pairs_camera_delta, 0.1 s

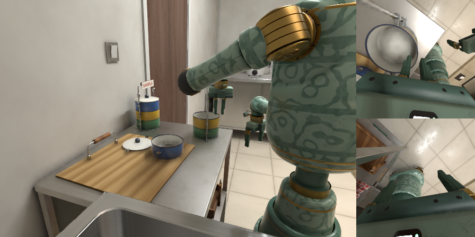R 414 127 1138, 0 95 31, 81 -19 56, 110. L 198 -33 1008, 0 95 31, 100 2 -4, 22. Base. Camera 1251, 0 -95 -31

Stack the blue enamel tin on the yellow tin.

R: position x=+0 y=+0 z=+0 | L: position x=-32 y=-17 z=-16 rotation rx=+0.0 ry=+1.2 rz=+0.4 | base forward=+0 left=+0 turn_left=+0.0
